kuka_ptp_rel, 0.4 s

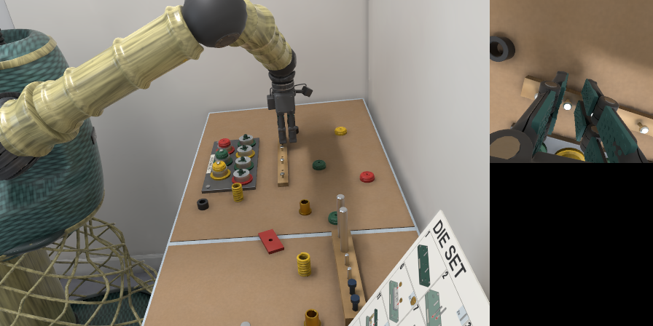R joints 116 15 52 97 -64 -60 78, 736 44 44, -1 0 -100, -20 -98 0, 21. Torso joints 532. Base. Camera 447 -1187 676, 10 87 -49, 97 -19 -13

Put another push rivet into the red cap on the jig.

PTP_REL {A1 -0.20, A2 -0.13, A3 -0.23, A4 -0.10, A5 -0.08, A6 0.29, A7 -0.02}
